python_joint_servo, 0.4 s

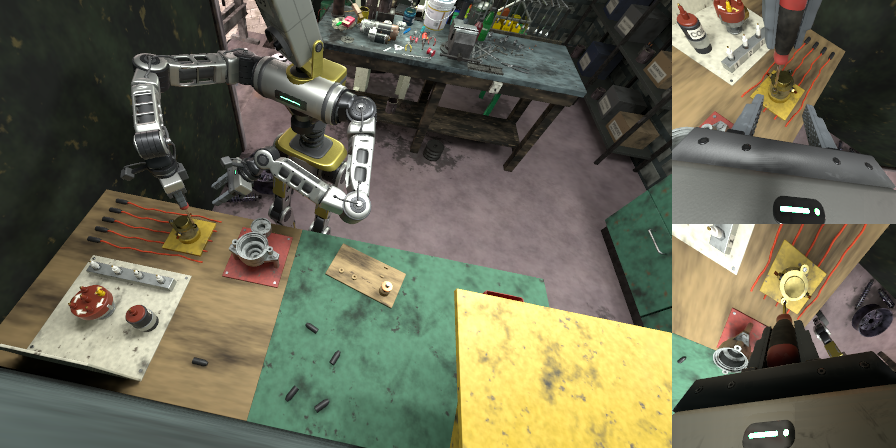R joints 106 24 -102 75 -75 88 76, 523 -122 238, 0 0 -100, -45 -89 0, 29. L joints 64 26 -71 120 -141 66 42, 443 -59 217, 53 -58 -61, -74 -67 0, 56. Torso joints 476. Base. Camera 835 490 996, -52 -19 -83, -47 88 9
right.servo_j([1.844, 0.423, -1.787, 1.314, -1.310, 1.539, 1.325])
right.gripper.move(0.029)
left.servo_j([1.122, 0.461, -1.237, 2.100, -2.453, 1.159, 0.730])
left.gripper.move(0.056)
torso.move(0.476)
base.move(0.000, 0.000, 0.000)

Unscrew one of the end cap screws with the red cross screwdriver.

right.servo_j([1.804, 0.432, -1.729, 1.315, -1.349, 1.571, 0.434])
right.gripper.move(0.019)
left.servo_j([1.121, 0.461, -1.238, 2.099, -2.453, 1.158, 0.729])
